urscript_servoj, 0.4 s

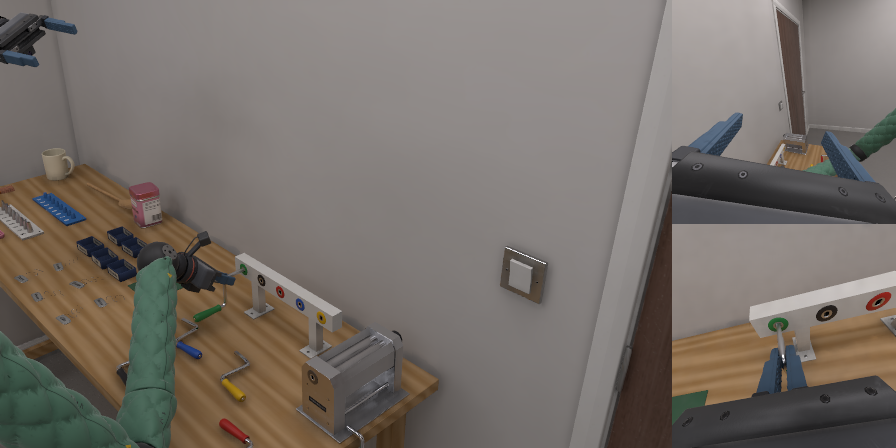R joints 25 7 -50 99 -20 -74 -126, 792 105 105, 83 -1 -56, -1 -100 0, 8. L joints 17 59 17 132 121 -55 136, 561 324 660, 38 -92 -7, -87 -33 -36, 110. Torso joints 844. Camera 25 -1072 960, 62 64 -45, 72 -69 0
servoj([0.4412, 0.1297, -0.8776, 1.7337, -0.3496, -1.2985, -2.2019]) # right
rq_move(236) # right
servoj([0.2943, 1.0336, 0.2913, 2.2970, 2.1202, -0.9568, 2.3654]) # left
rq_move(0) # left
set_torso([0.844])

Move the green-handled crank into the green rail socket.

servoj([0.4453, 0.1285, -0.8758, 1.7274, -0.3477, -1.2949, -2.2012]) # right
rq_move(255) # right
